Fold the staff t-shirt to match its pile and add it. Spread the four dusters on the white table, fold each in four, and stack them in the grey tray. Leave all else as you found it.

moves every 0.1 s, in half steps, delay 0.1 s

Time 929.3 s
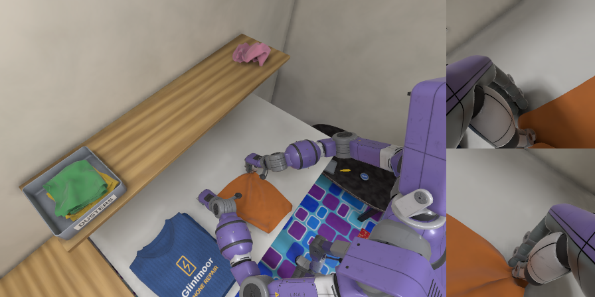C556 R533758389495600498432498574000t513542624i522550625m503550626r488547622e626701389 L485757349502600506572503431027t515475624i521432625m504432625r488432622e526700258

Li500505500m500505500r500506500
Lt500497500i500505500m500505500r500506500
L500508500t500497500i500505500m500505500r500506500
Lt500496500i500505500m500505500r500506500
L500510500t500496500i500505500m500505500r500506500
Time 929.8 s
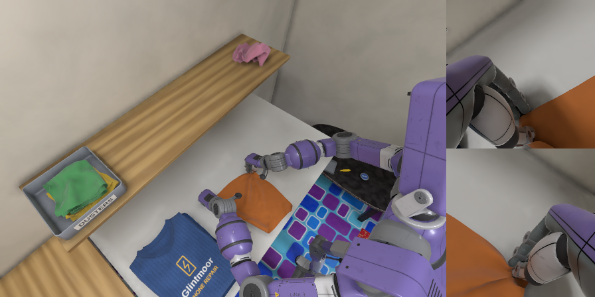C556 R533758389495600498432498574000t513542624i522550625m503550626r488547622e626701389 L485757349502600506572503431016t515472624i521440626m504441625r488442622e526700258

Lt500495500i500506500m500505500r500506500
Li500506500m500505500r500506499
Lt500495500i500506499m500505500r500505499
Lt500495500i500507499m500505500
Lt500494500i500506499m500505500
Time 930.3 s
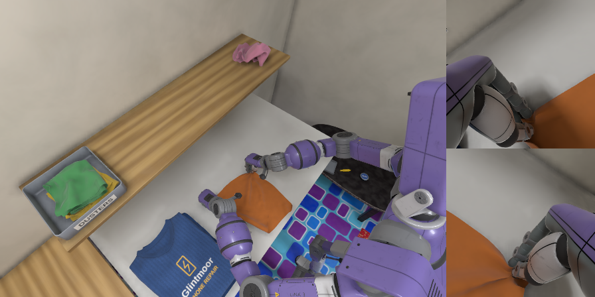C556 R533758389495600498432498574000t513542624i522550625m503550626r488547622e626701389 L485757349502600506572503431004t515468624i521448626m504448625r488452621e526700258

Lt500494500
L501510499t501487496i499506497m501504498
Lt503470488i498516493m501510495
Lt506456476i496524487m502514492
Lt507454474i497526486m502514492
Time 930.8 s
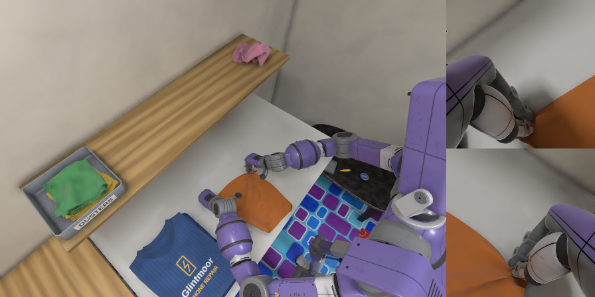C556 R533758389495600498432498574000t513542624i522550625m503550626r488547622e626701389 L485757349501600507572503431000t515466625i521452625m504452626r488453621e526700258

hold
hold
L503510500i496526485
hold
L504510502
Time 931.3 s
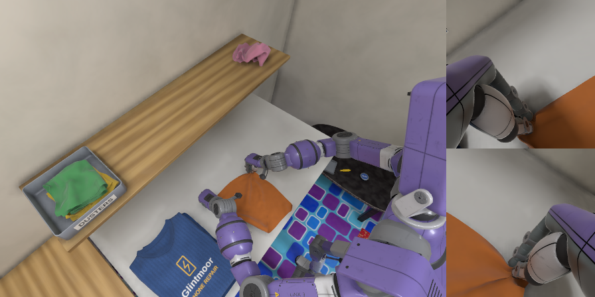C556 R533758389495600498432498574000t513542624i522550625m503550626r488547622e626701389 L485757349501600506573503431000t515464625i521451625m504454625r488453621e526700258

L503510503500500500500
hold
L504510502
L504510502
hold
L504510502
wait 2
